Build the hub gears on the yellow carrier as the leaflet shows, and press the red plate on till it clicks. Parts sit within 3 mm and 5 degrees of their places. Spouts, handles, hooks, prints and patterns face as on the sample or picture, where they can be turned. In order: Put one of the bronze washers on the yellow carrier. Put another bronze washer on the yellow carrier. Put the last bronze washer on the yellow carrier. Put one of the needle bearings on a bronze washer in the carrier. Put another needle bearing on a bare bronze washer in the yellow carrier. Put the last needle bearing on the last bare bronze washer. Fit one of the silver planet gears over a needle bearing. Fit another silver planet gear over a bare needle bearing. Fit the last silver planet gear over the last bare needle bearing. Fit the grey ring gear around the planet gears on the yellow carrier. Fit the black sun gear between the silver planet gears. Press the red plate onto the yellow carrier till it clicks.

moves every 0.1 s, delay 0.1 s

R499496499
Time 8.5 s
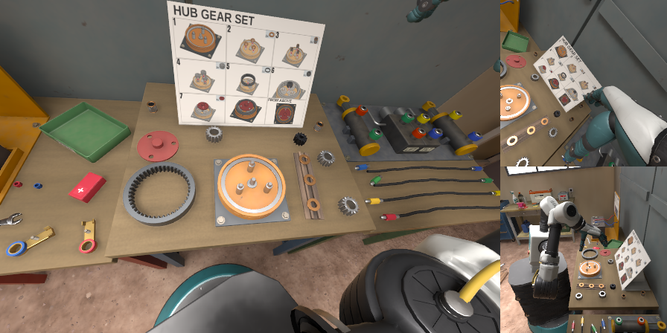C557 R566511316500600500449500586096t515488623i521606624m504606625r487607622l472604602e618528272

R499494498e499500503
R499489497e498499508
R499483497501500500500e496496517
R500477497e495489516
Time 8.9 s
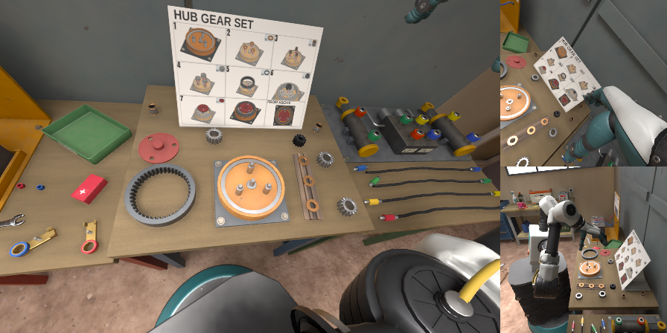C557 R566511317500600500449500586096t515488623i521606624m504606625r487607622l472604602e618529273

R501468493502500501500e499481506
R505457487503500502500e508470485
R507451483505500502500e522427415
R506458485504500501500e519441431
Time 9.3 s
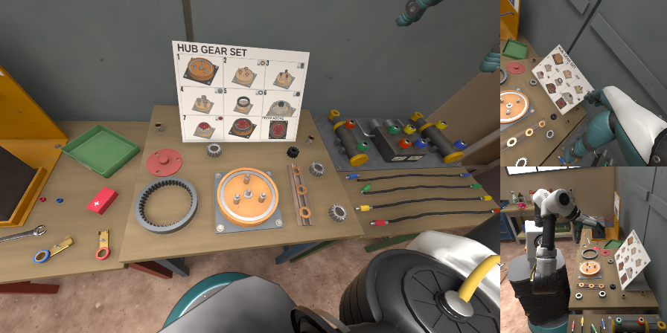C554 R564511320497600504448495585096t515488623i521606624m504606625r487607622l472604602e615534280

R504461487504501501500e510457459
R503465489503500502500e505477490
R504469492502500502500e504487504
R504468492502500502500e505480498
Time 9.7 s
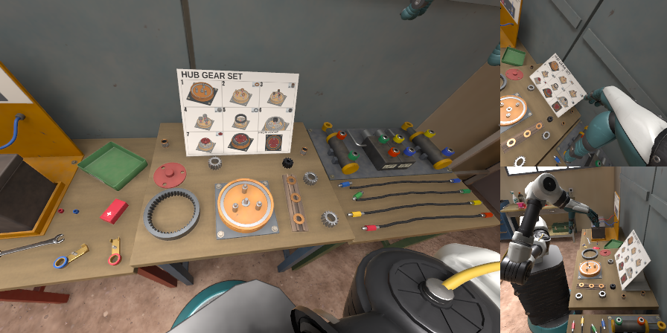C552 R563508320495600509448490585096t515488623i521606624m504606625r487607622l472604602e617526266

R494478505499500499500e501476506
R484491521495500497500e497471515
R479500528493500495500e495470519
R486496520494500496500e497474513
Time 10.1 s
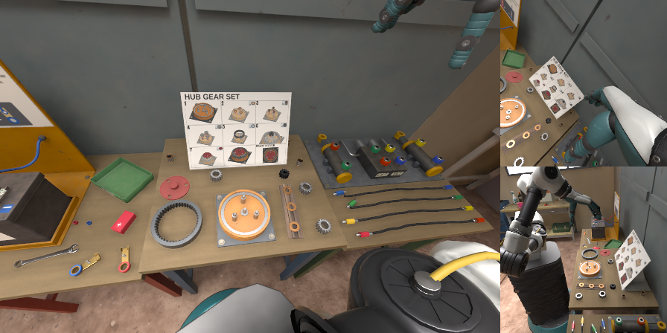C550 R557513329497600505448494585096t515488623i521606624m504606625r487607622l472604602e615526272

R493485508e500474504
R497479501e501480504
R498477499e502479500
R498478500500500500500e502476497
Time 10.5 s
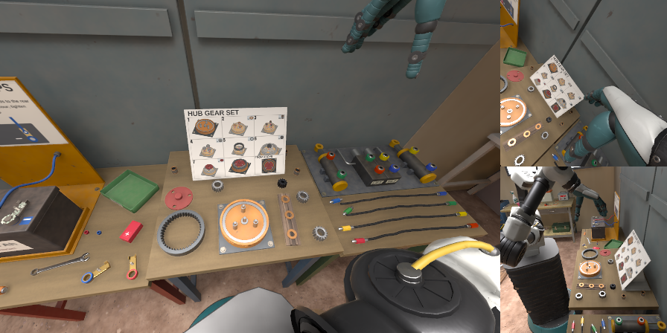C548 R553518337499600501448499585096t515488623i521606624m504606625r487607622l472604602e612524277

R498478501e501475496
R497479501e501479500
R497482501e501492513
R497488501500500499500e500506523
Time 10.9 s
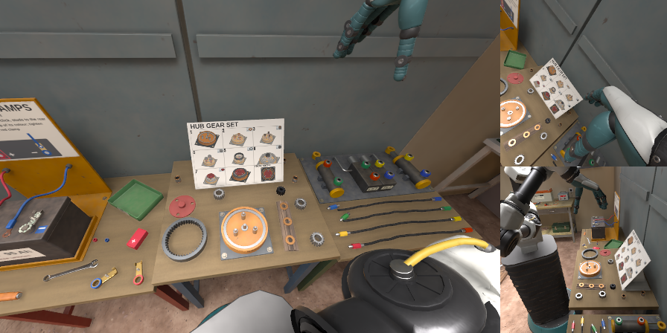C546 R551520340499600501448499585096t515488623i521606624m504606625r487607622l472604602e611522277

Re499508519
hold
hold
R498496499500500500500
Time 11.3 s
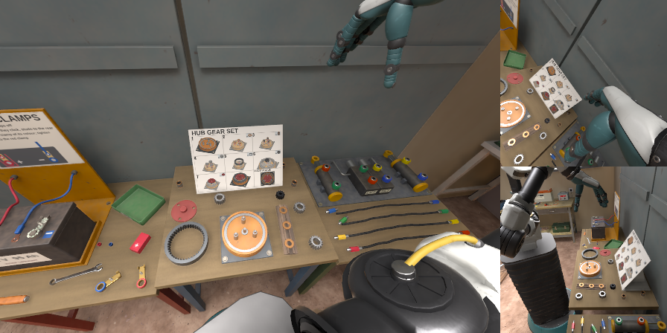C546 R550523342500600500447500585096t515488623i521606624m504606625r487607622l472604602e610527284

hold
hold
B499502498
B496509491
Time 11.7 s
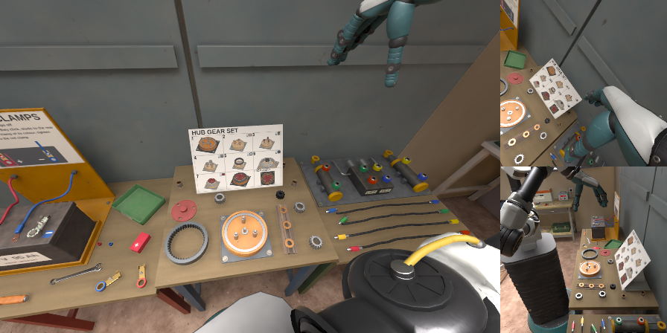C546 R550522342500600500447500585096t515488623i521606624m504606625r487607622l472604602e610526283

B493519482
B489529473
B486538466
B483545459
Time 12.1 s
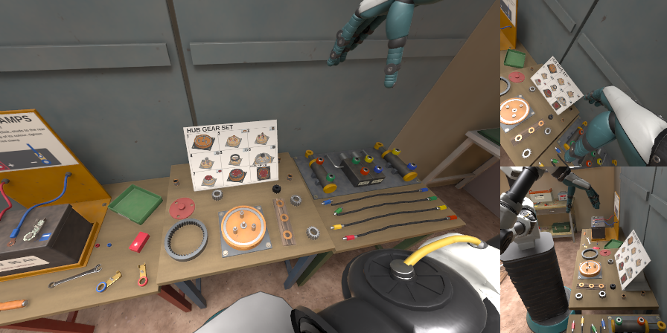C546 R549523341500600500447500585096t515488623i521606624m504606625r487607622l472604602e609525280

B482550454
B481553451
B481554450
B481553451
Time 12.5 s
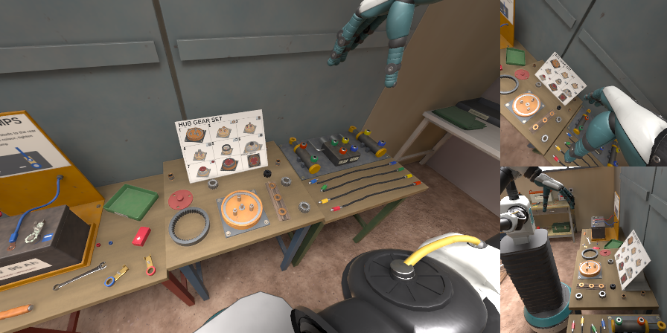C546 R549522341500600500447500585096t515488623i521606624m504606625r487607622l472604602e611525287

B482551453
B484545458
B487537465
B489530472
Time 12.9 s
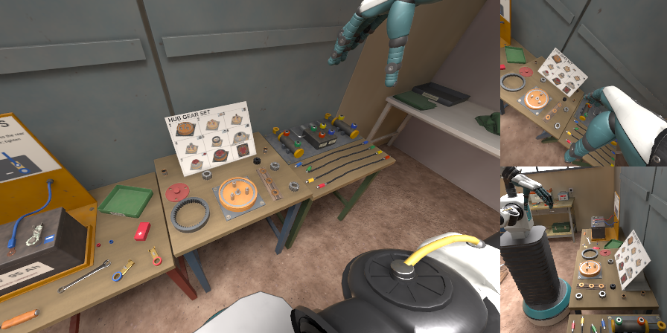C545 R550522342500600501447499585096t515488623i521606624m504606625r487607622l472604602e611526287

B492520481
B496510490
hold
hold
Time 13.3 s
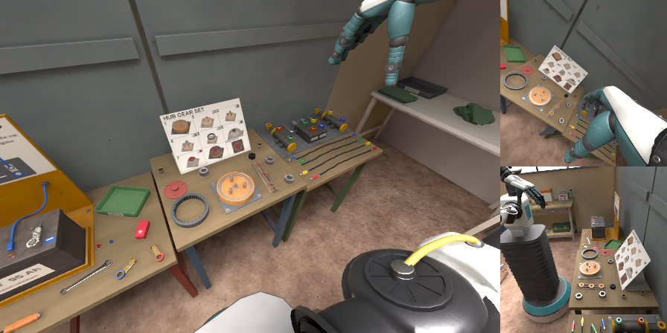C545 R550522342500600501447499585096t515488623i521606624m504606625r487607622l472604602e611527285

hold
hold
hold
hold
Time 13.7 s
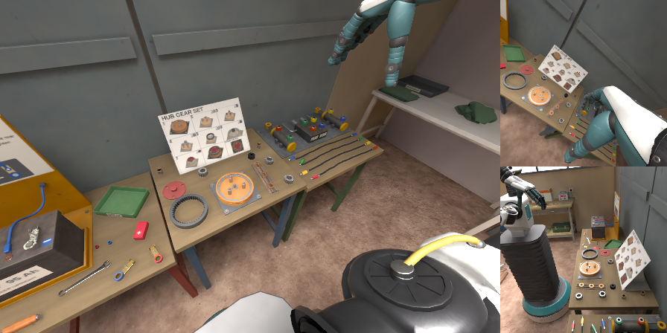C546 R550522341500600500447500585096t515488623i521606624m504606625r487607622l472604602e610526282

hold
hold
hold
R498498501
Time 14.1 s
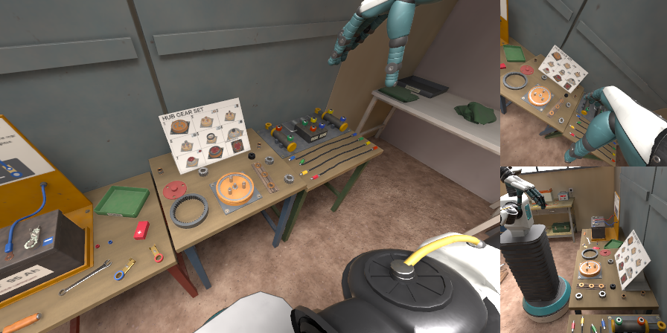C546 R550522342500600500447500585096t515488623i521606624m504606625r487607622l472604602e610526283

R497498503
R497499509501498500500
R497500516502497501500
R497502522503496501500
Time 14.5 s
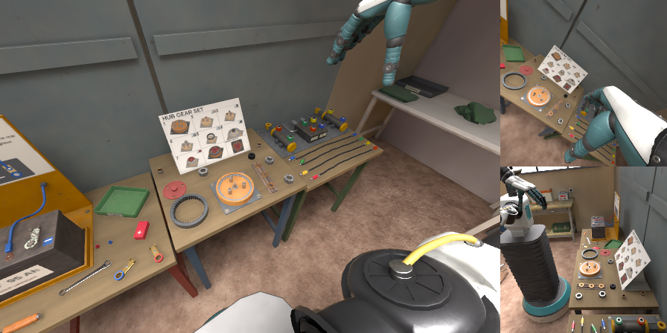C546 R550523344500600501446499584096t515488623i521606624m504606625r487607622l472604602e610526284

R497505528503497501500
R496508533503496501500
R494511537503496502500e487525530
R493515539503496502500e483530532
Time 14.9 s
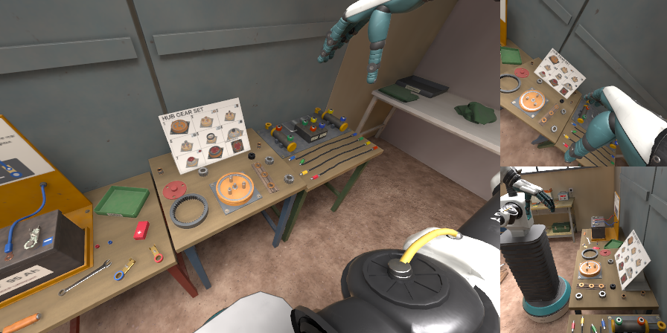C546 R549526356497600505442494581096t515488623i521606624m504606625r487607622l472604602e607534294

R492521541503496501500e479534534
R491527542502496500500e477534531
R490532542501497500500e475535528
R488537540500497500500e474535525
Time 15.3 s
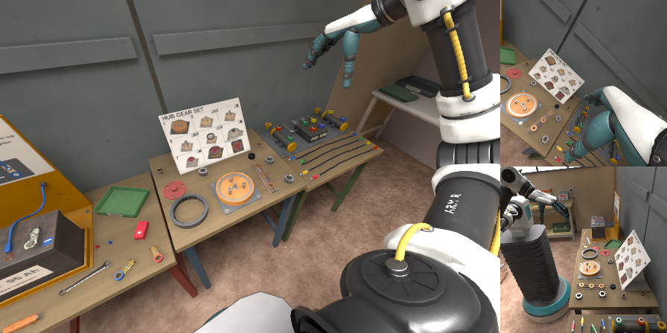C546 R546537373495600507437491577096t515488623i521606624m504606625r487607622l472604602e599548307

R487541536499497499500e472536521
R486542532499497499500e472534517
R485543527499498498500
R484544522498498498500
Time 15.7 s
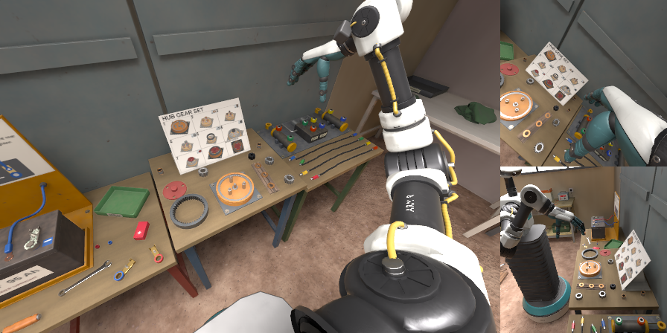C546 R541554388495600505434493575096t515488623i521606624m504606625r487607622l472604602e587562317

R485540517498498497500
R486536512498498497500
R488530508498498498500
R490523505498499498500
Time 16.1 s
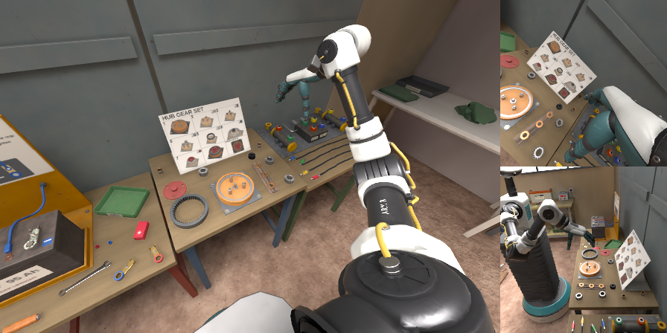C546 R536571395499600502432498573096t515488623i521606624m504606625r487607622l472604602e576574321

R493516503
R495507501
R498501499500499500500
hold
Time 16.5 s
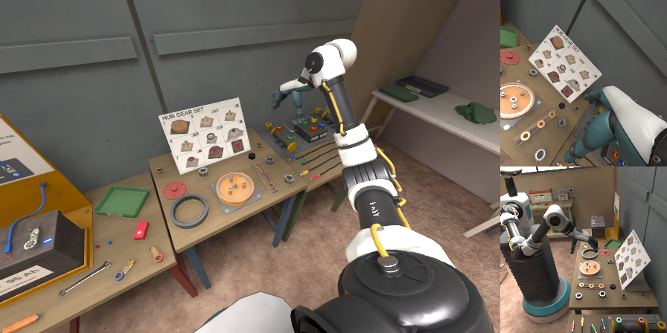C546 R533578397500600500431500573096t515488623i521606624m504606625r487607622l472604602e571579321

R500498498500500500500
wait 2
Rm500497500
Ri498500500m500480498r500487501l500497502
Ri496500500m500453483r500460494l502476507
Ri495500500m502444459r502439468l506444494
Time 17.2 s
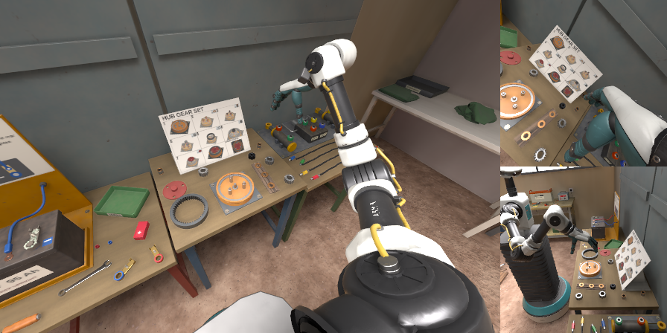C546 R533578397500600500431500572096t515488623i521606624m504601625r487604622l472604602e571579321

Rm502459454r503448451l507438465
Ri498500500m502483466r502474452l505460454
Rr501495473l502489463
Rr500500490l500500487
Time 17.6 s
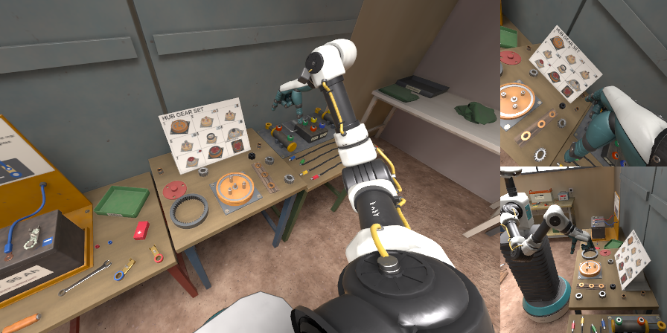C546 R533578397500600500431500572072t515488623i516604624m506545583r490542584l478541586e571579321

Rt500502501i499498501r500500497l500501494
R497498501500501500500t500512501i499489501
R494498503500503500500i500488501
R489511507500505500500t500513501i500488499
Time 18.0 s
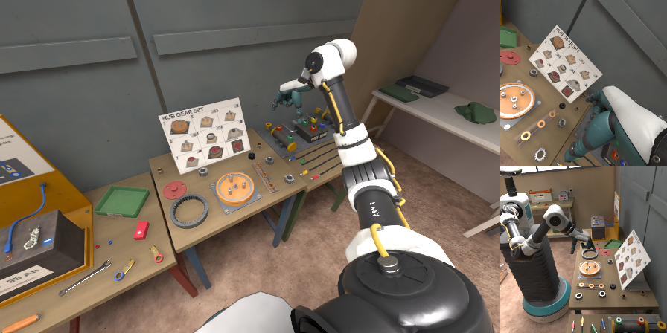C546 R533578397500600500431500572070t515489623i515604624m506543575r490540566l478538561e570579322

R486531509500507500500i500489490
R484546511501508500500t500503498i501486483
R484549511501509500500t500506493i501489484
R484549511501509500500t500510486i500497492
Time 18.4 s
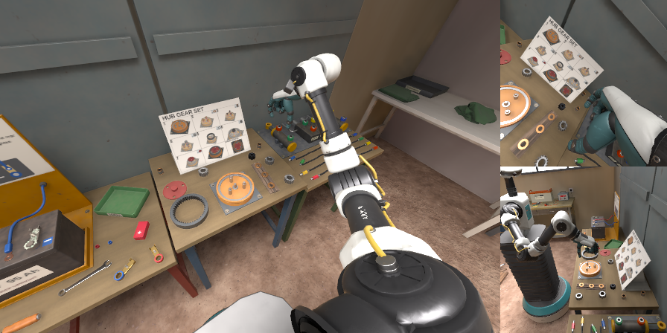C546 R528589401500600500438500578044t515503625i515582617m506543575r490540566l478539559e564586321

R484549511500508499500t500511483i500497497
R483551511500508499500t500509489i500501500
R483551512501508500500t500500502i501496499m500500499l501501500
R485550511501508500500t500502498i500499500
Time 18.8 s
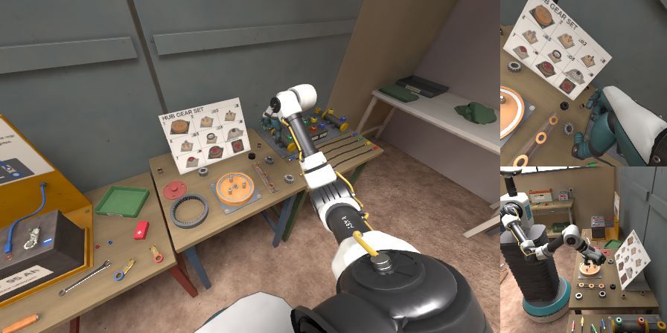C546 R522610406500600499448501585029t516516609i516577608m506543575r490540566l478539559e554597317

R486549510501508500500t500501498i500497499
R488550508501507499500t500499497i499500500
R491549506501505499500t500500499i500499500
R494542503t500501500i500497500r500500499
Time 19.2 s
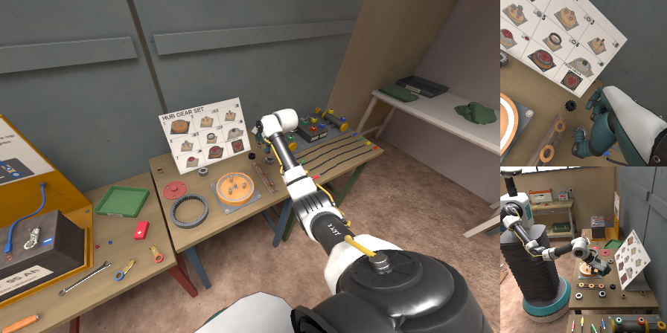C546 R516631411500600500458500591027t516517608i516575607m506543574r490540566l479539559e544603314

R497531500t500501499i500500501r501500500
R499515499t500502499i500498499r500500499
R500505498i500502500r500500501
hold
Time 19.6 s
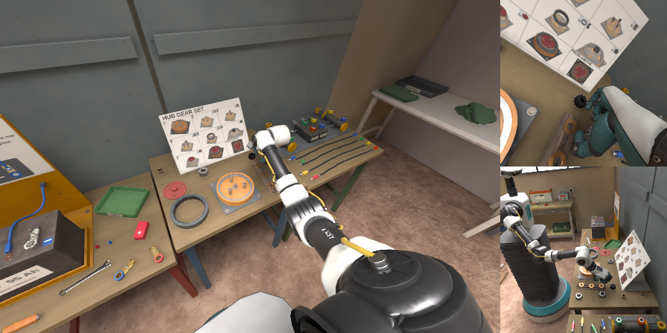C546 R515646412501600500459500591026t516517607i516574608m506543574r490540566l479539559e540606312

hold
hold
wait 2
R499496499
R499495498
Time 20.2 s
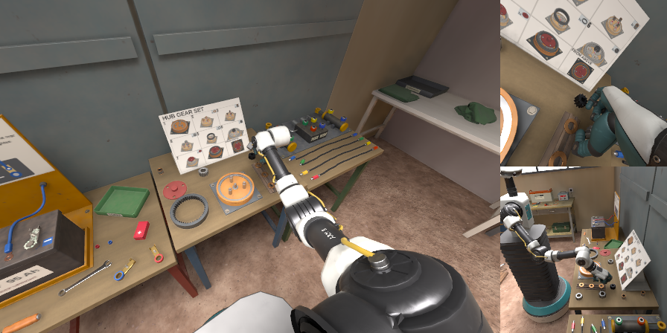C546 R515646412501600500459500591025t516519607i516575607m506543574r490540566l479539559e540606312

hold
hold
hold
R501505497500502501500
R502512496
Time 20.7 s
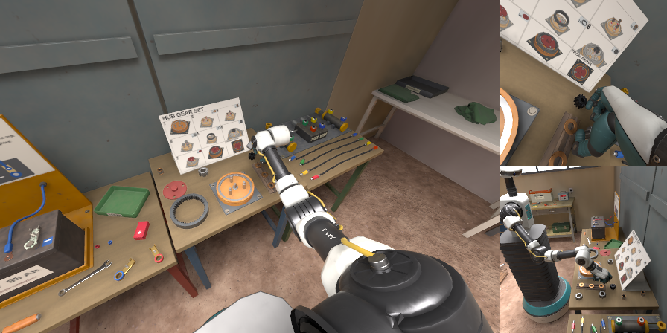C546 R515646412500600500460500591025t516519607i516575607m506543574r490540566l479539559e540606312

R502518495500502500500
R501519496
R500517498500501500500
R500514499
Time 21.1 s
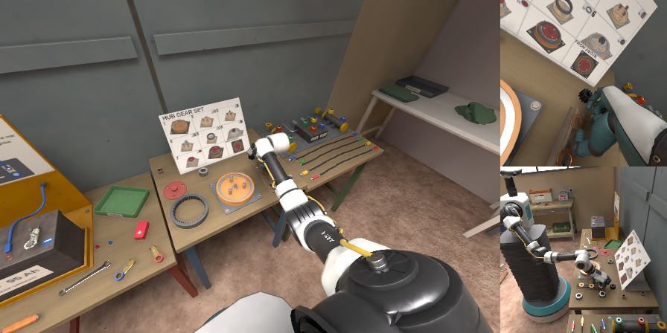C546 R515654411500600500462500592025t516519607i516575607m506543574r490540566l479539559e540608310

R500509499
R500504498
R500501498
hold
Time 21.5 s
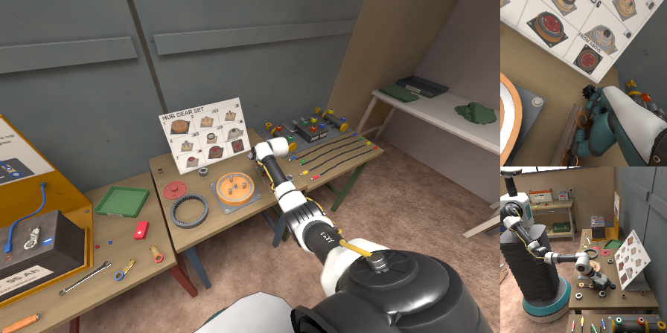C546 R516658411500600500462500593025t516519607i516575607m506543574r490540566l479539559e539608310

hold
hold
Rt502512499i501488500
hold
Ri501488500
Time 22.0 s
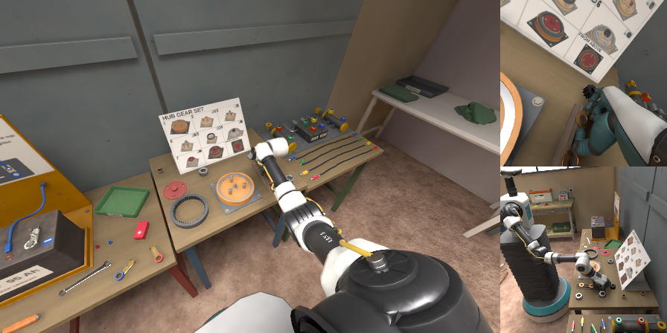C546 R515658411500600500462500593018t517524607i517570608m506543574r490540566l479539559e539608310

Rt500501500i500500499
Rt499497499i500497498m500500499r500500498l500500499
Rt499498498i501496497m500500497r500500497l500500498
Rt500501499i501494499l500500497
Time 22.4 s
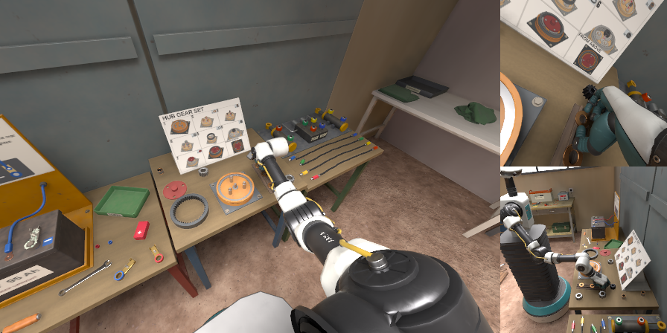C546 R515658411500600500462500593016t517524607i517567607m506543573r490540566l479540559e539608310

Rm500500497r500500497
Rt501504499m500500497l500500498
Rt500504498r500501497l500501498
Ri501494498m500500497l500501498
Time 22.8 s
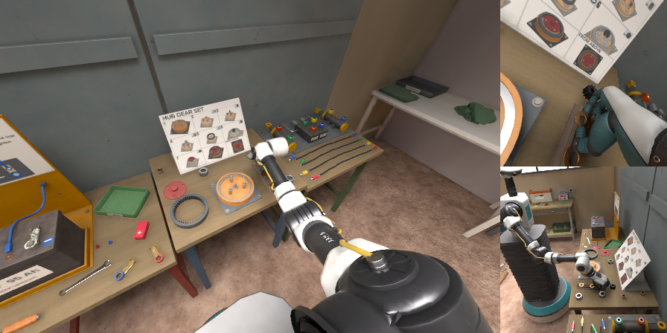C546 R515657411500600500462500593015t517524607i517566608m506543569r490540562l479540556e539608310

Rt500504498r500501497l500501498
R500498499t500505497i501493497m500500497l500501498
R500496499
R500493499t500506497i501491497m500501498r500501498l500501498
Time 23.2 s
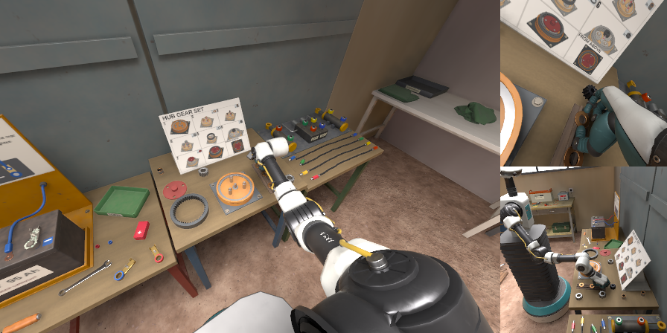C546 R515657411500600500462500593015t517525607i517566608m506543567r490541559l478541554e539608310

R499488499
R500485498m500501498r500501498l500500498
R500482498
R500482499
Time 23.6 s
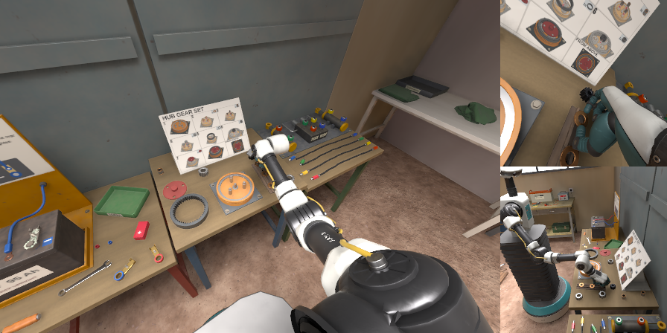C546 R515654411500600500462500593015t517525607i517566609m506544565r490542557l478542552e540608310

R499483499r499501499
R500488499
R500493499
hold
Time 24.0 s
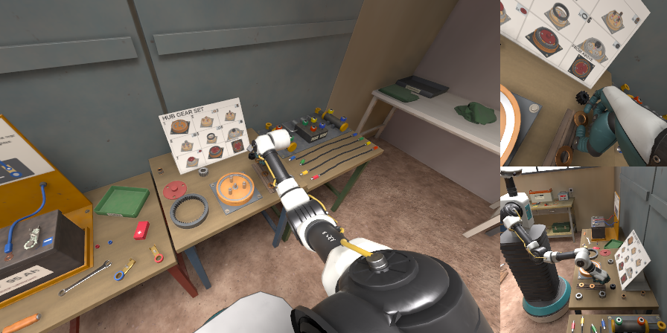C546 R515648411500600500462500593015t517525607i517566609m506545563r490543556l478541551e541607310

hold
hold
R499487497500499500500
R497476494500497500500
R491470487500491500500
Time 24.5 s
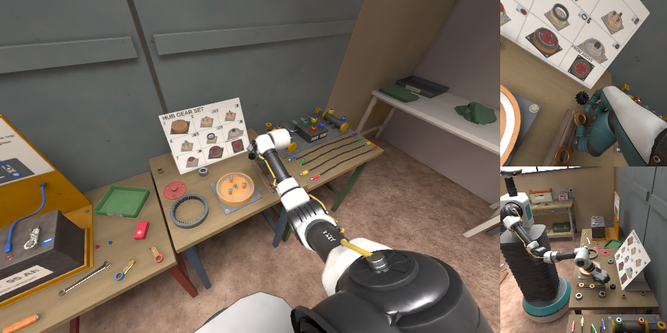C546 R515647411500600500462500592015t517525607i517566609m506545563r489543556l478542551e541607310

R485473479500485500500
R483482475500481500500
R482491474500480500500
R481496473500480500500
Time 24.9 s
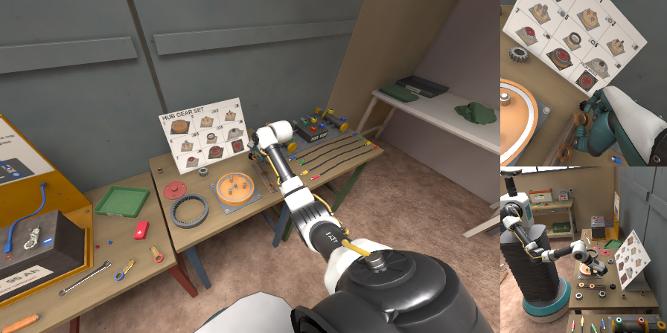C546 R510637404500600500446500584015t517525607i517566609m506545563r489543556l478542551e545608309

R481497473499480500500
R481496473499480501500
R482496474500480501500
R482496473500480500500
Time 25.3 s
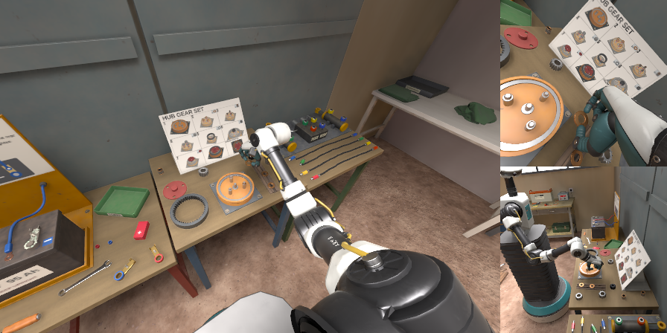C546 R503636393500600500424500565015t517525607i517566609m506545563r489543556l478542551e546610306

R482496473500480500500
R481496473499480500500
R481497474499481500500
R481496474500480500500
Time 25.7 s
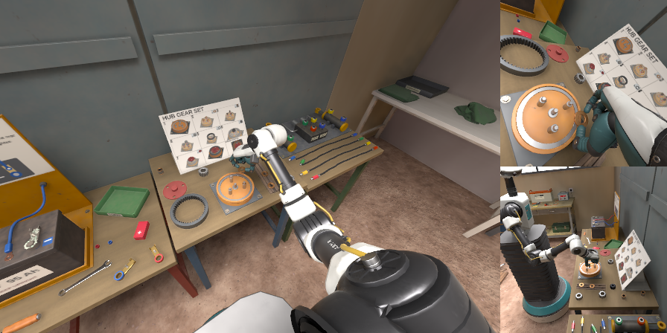C546 R495635383500600500409500541015t517525607i517566609m506545563r489543556l478542551e545612305

R481497473500480500500
R482501474500481500500
R483506476500482500500
R488514482499487501500
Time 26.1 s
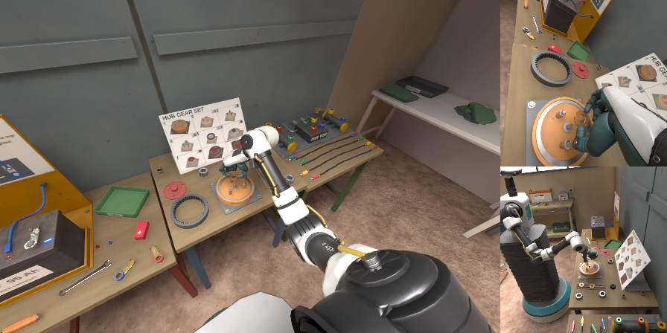C546 R487635372500600501401500514015t517525607i517566609m506545563r489543556l478542551e540614303

R493518489499492500500
R497512495i502491495m500501499
R498503498
hold
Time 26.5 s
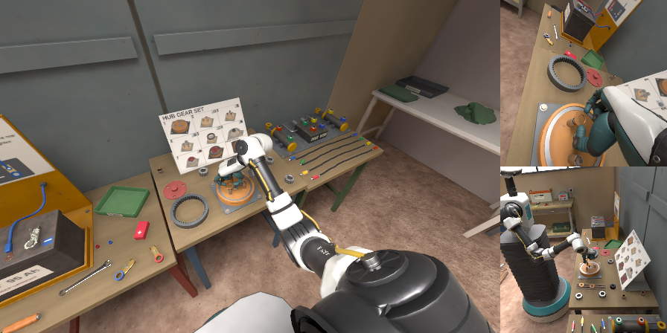C546 R484642368500600500400500500015t517525607i517566609m506545563r489543556l478542551e537616300

hold
R500498499
R501500499
R501504498
R501507497
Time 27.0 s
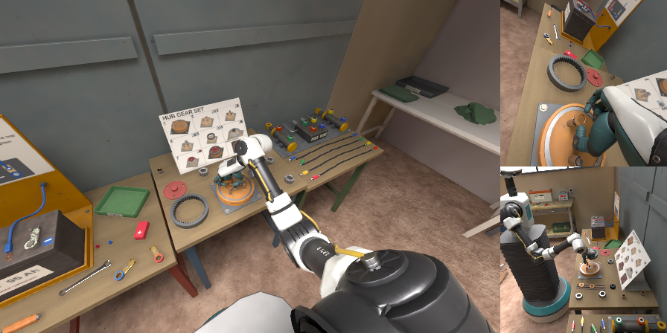C546 R484642368500600500400500501016t517525607i518566608m506546562r489543556l478542551e537616300

R501507498
R500506499
R500504499
R499503498
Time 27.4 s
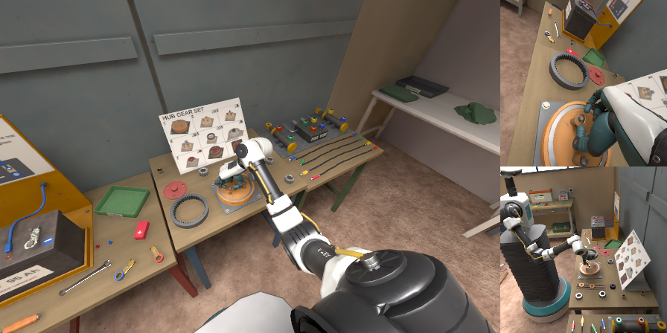C546 R484645367500600500400500501016t517525607i518566608m506546562r489543556l478542551e537616299

R500502499
R500501499
hold
hold
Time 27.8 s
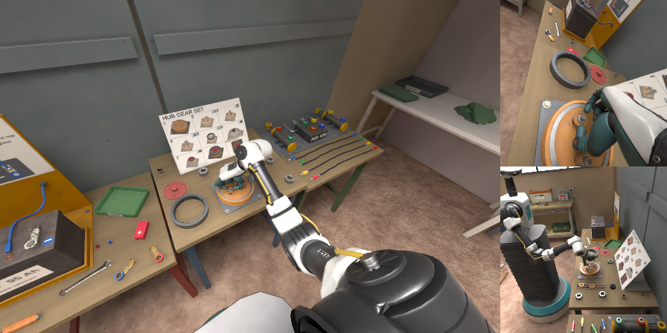C546 R484647367500600500400500501016t517525607i518566608m506546562r489543556l478542551e537617299

hold
R499504499
R499509499
R500511498
R500509499
